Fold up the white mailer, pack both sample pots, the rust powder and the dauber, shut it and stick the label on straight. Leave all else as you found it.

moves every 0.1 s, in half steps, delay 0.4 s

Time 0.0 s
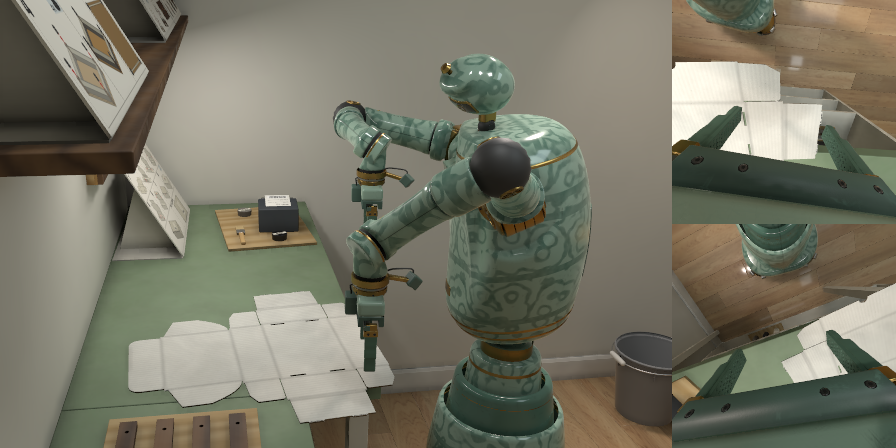C519 R522645654500600500501500400110e512589725 L518667552500600500501500400110e564566519

hold
B500500506
B500501520
B501502538
L502500498 B501503551
B501503557
R502498500 B501503554
B501503544
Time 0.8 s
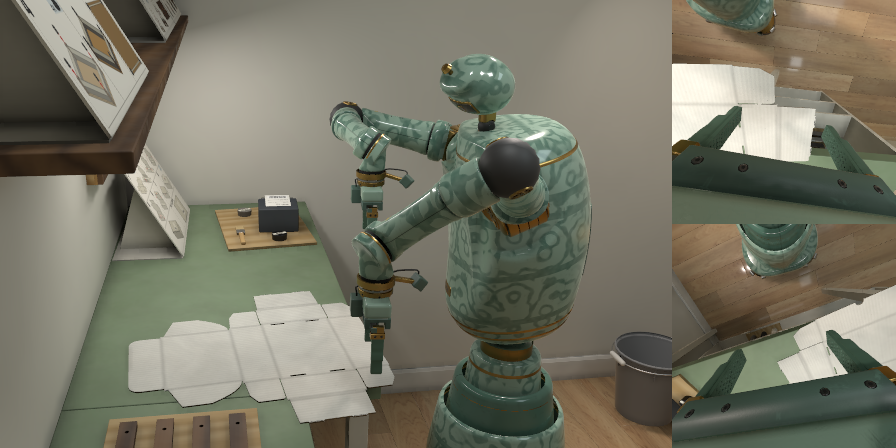C519 R522645650500600500505500400110e510589722 L522666548501600500505500400110e567566518

B501502527
hold
hold
hold
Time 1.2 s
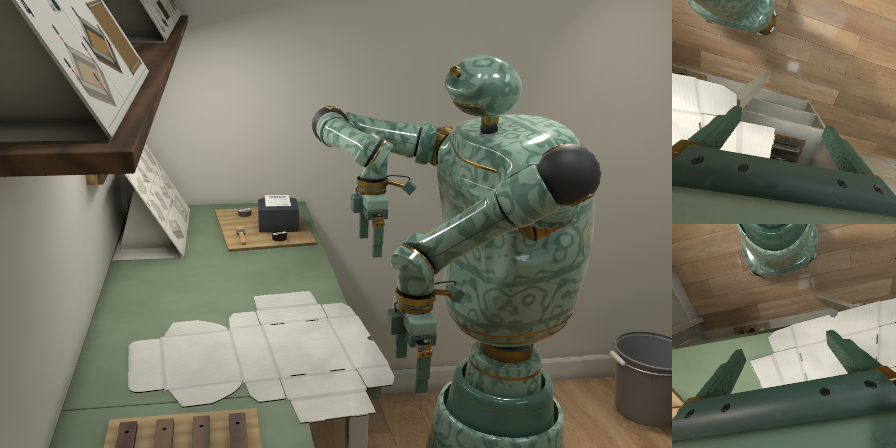C519 R522645634500600500521500402110e498589704 L538667534500600500521500402110e587566511

hold
hold
hold
hold
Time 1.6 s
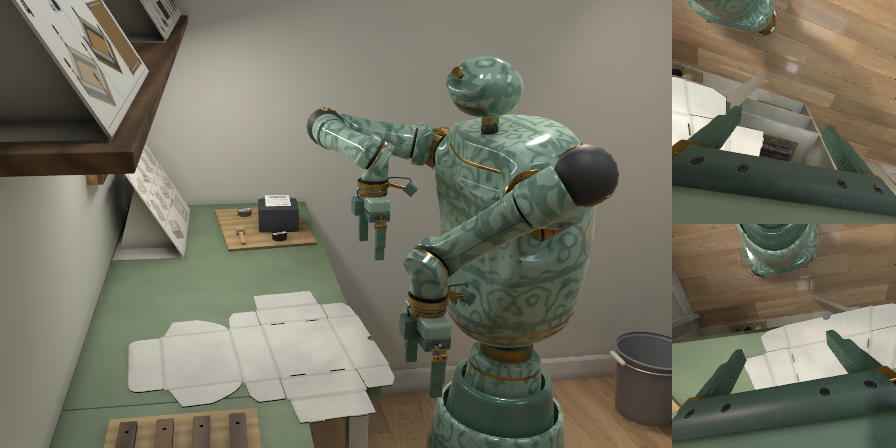C519 R522645631500600500524500403110e495588698 L541666531500600500524500403110e594566510

hold
R504500499500502498500
R508500497499504496500e500498500
R513502496497506494500e500498502
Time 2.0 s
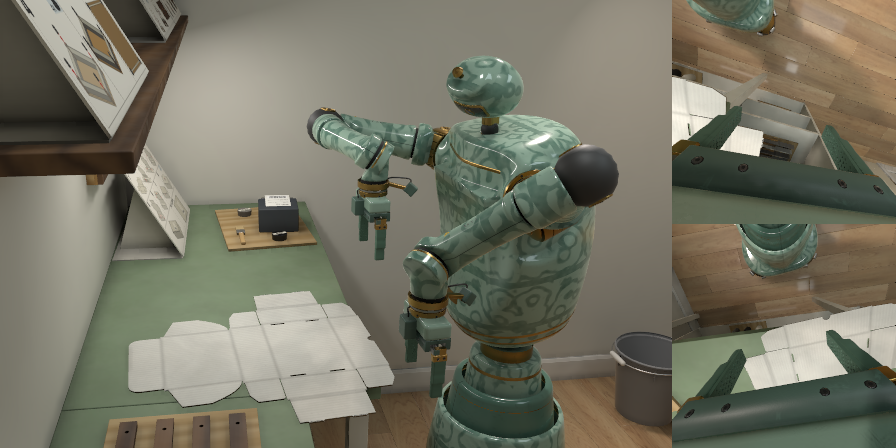C519 R522645631500600500524500403110e495588698 L541667531501600500524500403110e593566510

R519502492495510489500e502492502
R526502489494512485500e502494502
R530500486494516481500e502492500
R536500482493522477500e502492502
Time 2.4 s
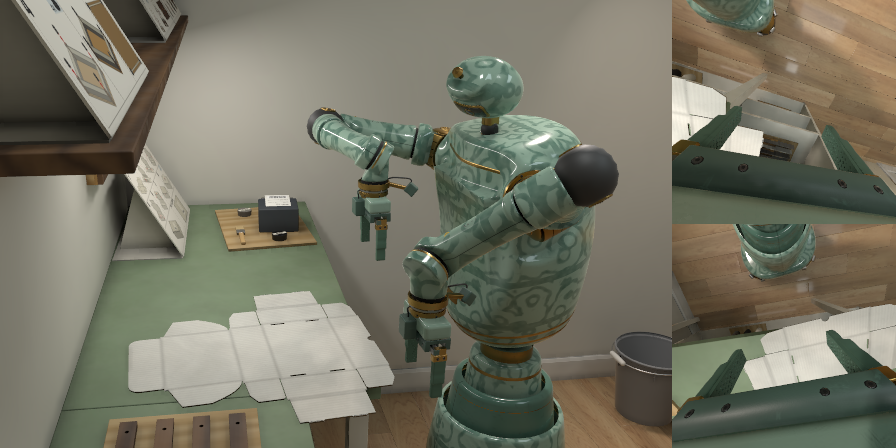C519 R523645631502600499522499402110e495588698 L541667531501600500524500403110e593566510

R541496479491526473500e501494506
R545492475492532467500e501496506
R548488470493538463500e501494506
R549482464493544459500e503488504
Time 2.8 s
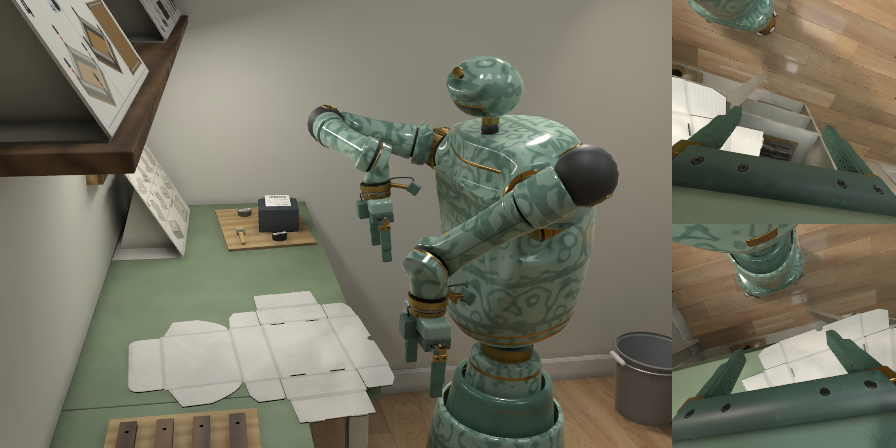C519 R528645628513599494511493401110e496587698 L541667531501600500524500403110e593566510

R548474458496550455500e503484506
R542466451496556449500e503488506
R535458444499564443500e503490506
R527450445504570438500e502494512
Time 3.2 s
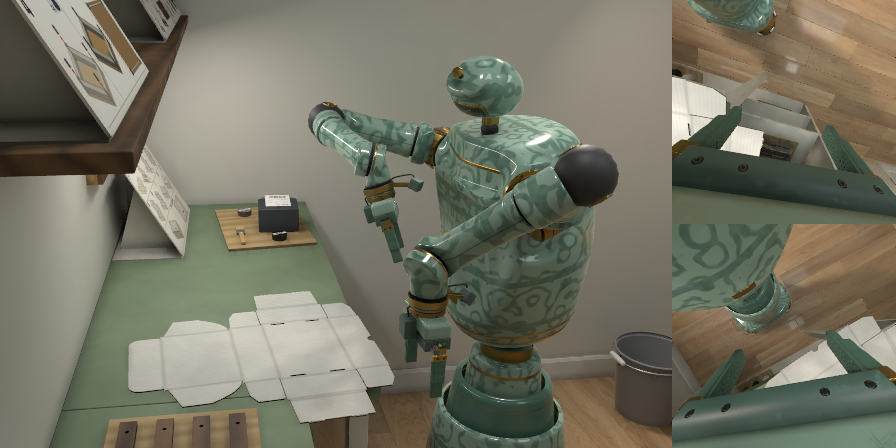C519 R538644621534592482482488402110e496585699 L541667531501600500524500403110e593566510

R522442450513572431500e502494514
R510438453520574424500e502496514
R492438449524576418500e500500516
R472442446527578415500e500502516
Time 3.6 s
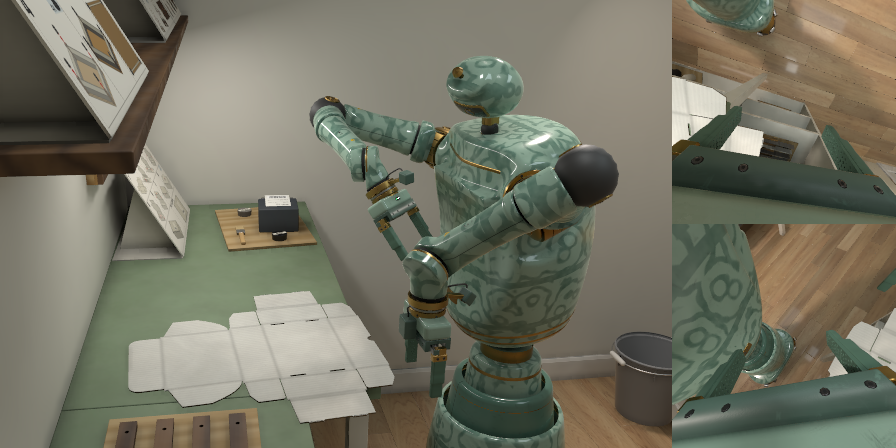C519 R546636610554574461439502421110e497582700 L541667531501600500524500403110e593566510

R454448446529582413500e502498514
R436456450529584411500e502498516
R419472458531584409500e502498516
R401488468532584407500
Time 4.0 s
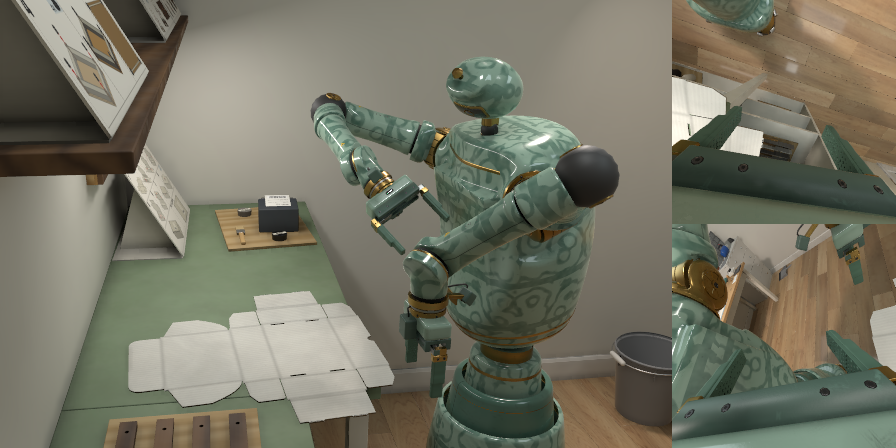C519 R547623599560548436422554467110e497580702 L541667531501600500524500403110e594566510

R394502481531586409500
R390522496531588409500
R390538512531588411500
R394552527531586413500e502496514
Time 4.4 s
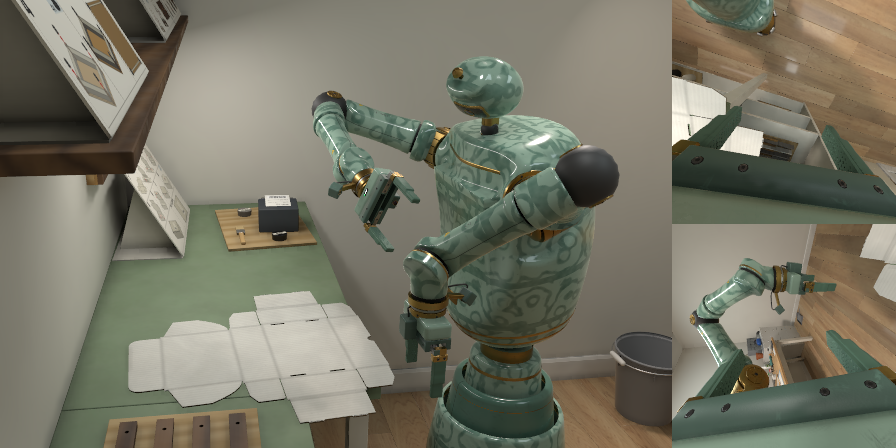C519 R531615589538531413472594521110e498579705 L541666531501600500524500403110e594566510

R404560544531586417500e502498514
R418570560530586423500e502496514
R435574572529586427500
R450574580529584433500
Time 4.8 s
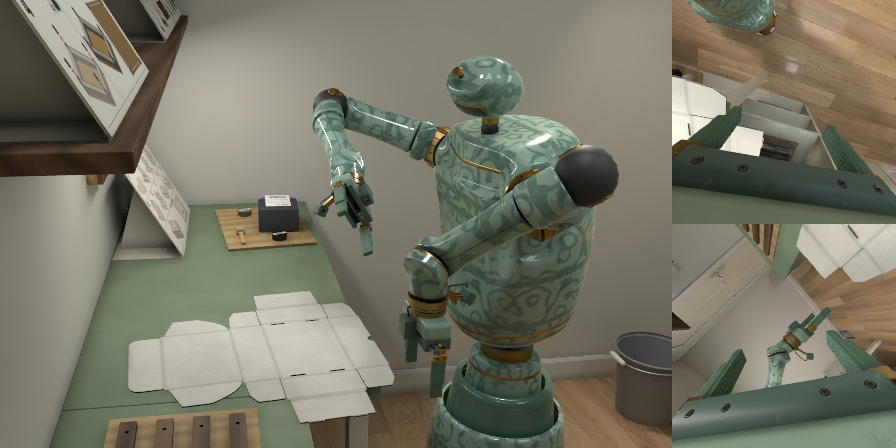C519 R507621590501538408555577532110e499578708 L541667531501600500524500403110e594566510

R465570586528580437500e505494509
R483564591529576443500e503496510 Le498498502
R497558592529570449500e505494509
R507552590528566453500e505492507
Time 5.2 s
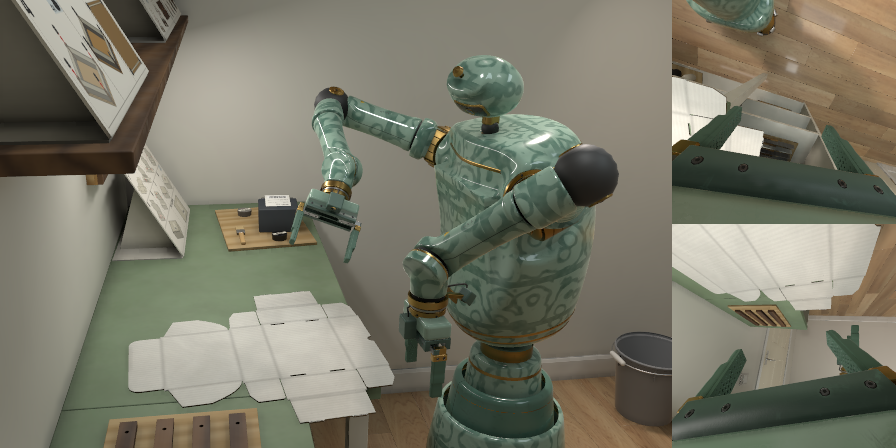C519 R491636603475563426596528492110e499578711 L541666531500600500524500403110e593566510

R516542583529562459500e501496504
R525534578529556463500e502498500
R528524570526548467500e503492504
R528520564524542473500e503494506
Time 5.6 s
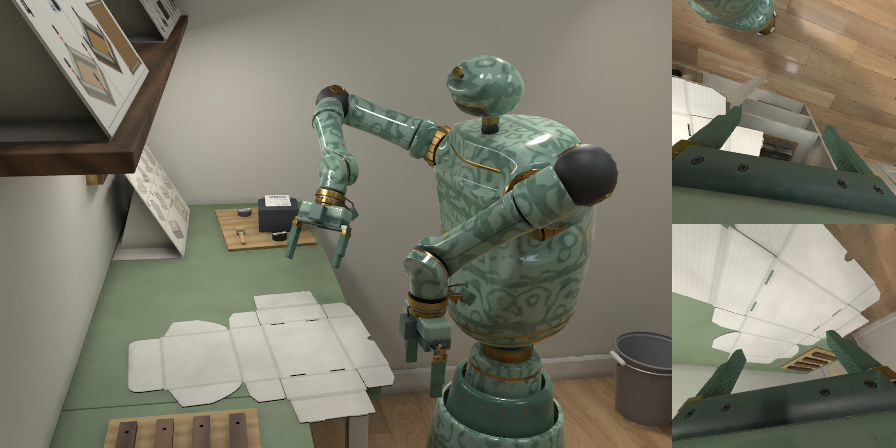C519 R488650623474586456582496443110e500577714 L541667531501600500524500403110e593566510

R528512554521538476500e502498500
R527508546519532480500e502496500
R524506537516524484500e502496500
R519504529514518488500
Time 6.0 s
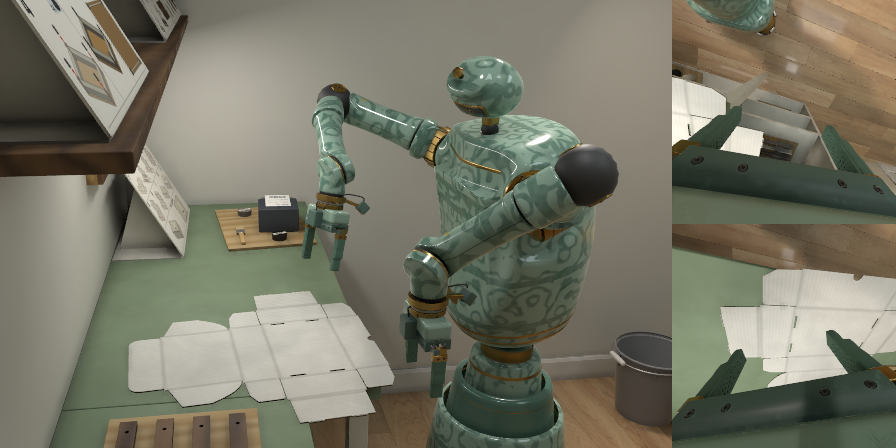C519 R493657639486597482551491414110e501576716 L541667531501600500524500403110e593566510

R514502520509514491500e500500500
R508498513507508495500e500502504
R505500507
hold
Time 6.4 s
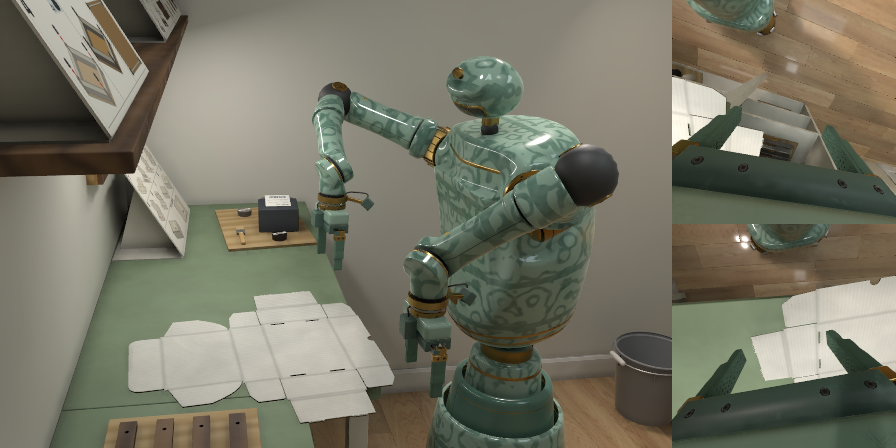C519 R498659648497600496530497405110e502575717 L541667531501600500524500403110e593566510

hold
hold
hold
hold
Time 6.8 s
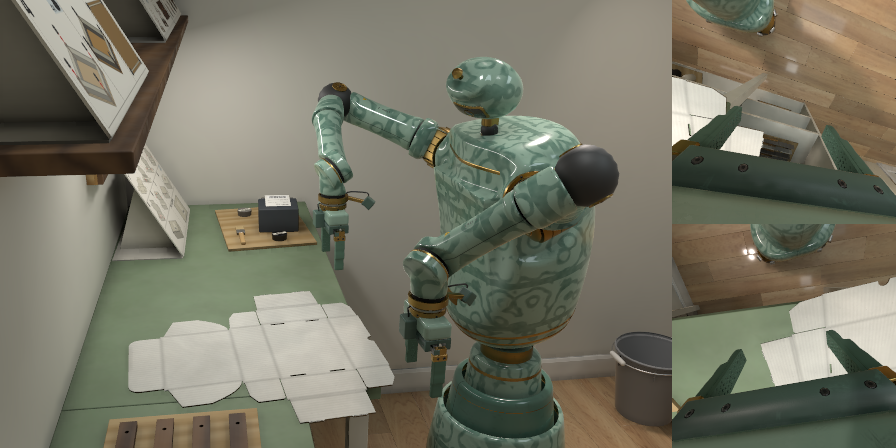C519 R500659651500600500525500403110e502576717 L541667531500600500524500403110e594566510

hold
L502498496500498500500
L505496491500494502500
L508494487500492502500
L510492483500490502500e527506493
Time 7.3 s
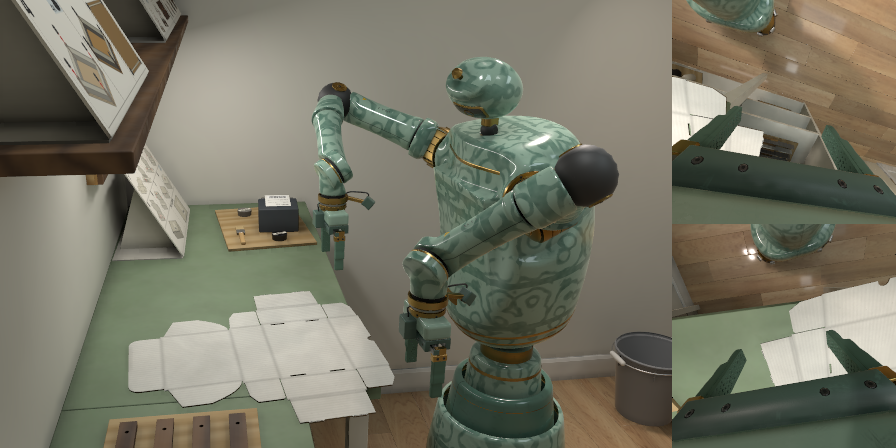C519 R500659650500600500525500403110e502575717 L541667531501600500524500403110e594566510

L513492479502486502500e533510492
L517494480502484502500e539514491
L519496480502482502500e543518491
L516496482503482504500e545520494
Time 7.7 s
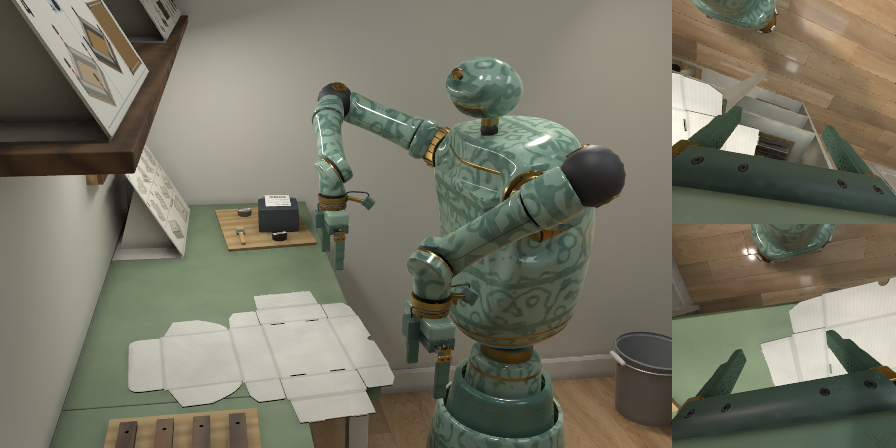C519 R500659650500600500525500403110e502575717 L542666529500600500529500404110e596566510

L518498484505482505500e545526494
L517502490510480503500e545532492
L514506498512482503500e546544490
L509510505512484503500e542552489
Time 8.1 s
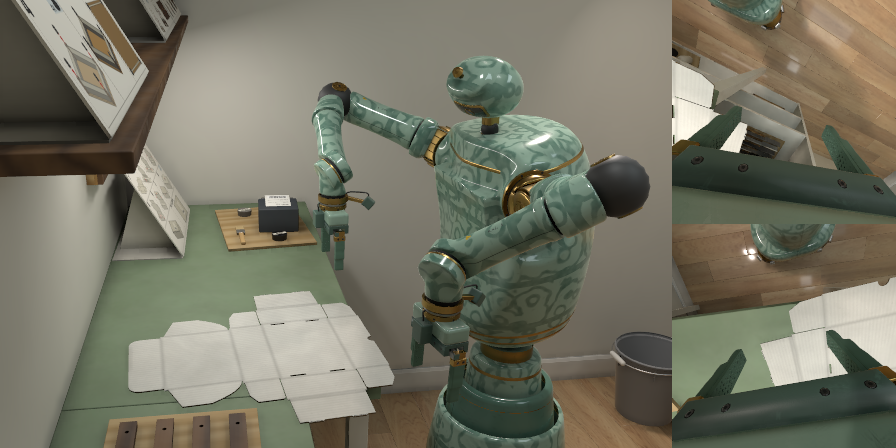C519 R500659650500600500525500403110e502575717 L546664524497600501541502409110e605569508

L504512515512486503500e532556490
L499514524514488502500e519558490
L494514532516492502500e511564491
L485514538516496502500e503566490
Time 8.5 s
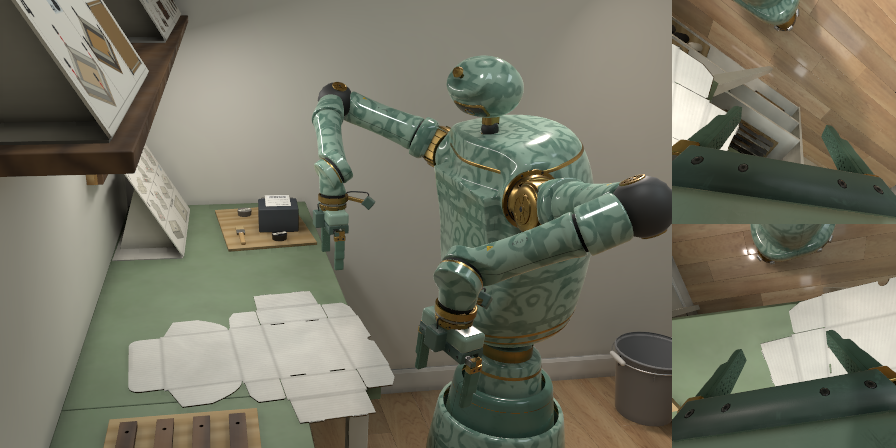C519 R500659650500600500525500403110e502575717 L549665523493599508553511416110e615577506

L478512546516500502500e487566490
L474510549514504502500e477558489
L471506553512508501500
L469502555508512499500
